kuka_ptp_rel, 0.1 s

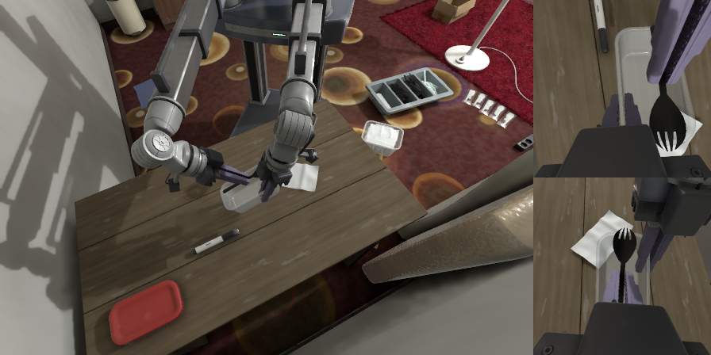R joints -16 188 205 38 -101 -108, 732 171 140, -34 53 -78, 80 60 5, 7. L joints 10 129 123 17 -80 -60, 744 228 100, 22 -25 -94, -74 -67 1, 7. Torso joints 560. Camera 1003 370 696, -45 -22 -86, -33 94 -7

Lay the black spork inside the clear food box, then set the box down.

R: PTP_REL {A1 -0.08, A2 -0.1, A3 -0.2, A4 0.03, A5 -0.07, A6 0.01}
R: GRIP(7.6)
L: PTP_REL {A1 0.09, A2 0.2, A3 0.2, A4 0.40, A5 -0.11, A6 -0.47}
L: GRIP(6.6)
